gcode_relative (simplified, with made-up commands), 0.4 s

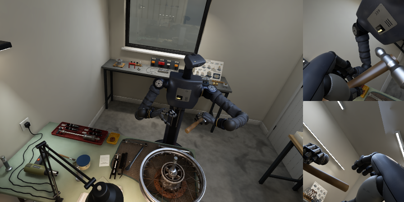R 514 -86 453, 37 87 -32, -3 35 94, 73, tips 15 3 124, 21 90 126, 4 91 126, -12 91 122, -28 93 108. L 427 113 412, -25 -54 -80, 55 61 -58, 16, tips 16 -29 124, 21 -59 126, 4 -60 125, -12 -60 121, -27 -57 109. Base. Camera 1421 -164 1157, -84 -7 -54, -15 98 11

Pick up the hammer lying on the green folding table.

T1 G91 G1 X3.7 Y-11.5 Z18.4 A8.1 B-9.7 C-3.3 S72.8
T2 G91 G1 X-11.1 Y-50.6 Z2.3 A-2.9 B-1.9 C2.9 S0.3
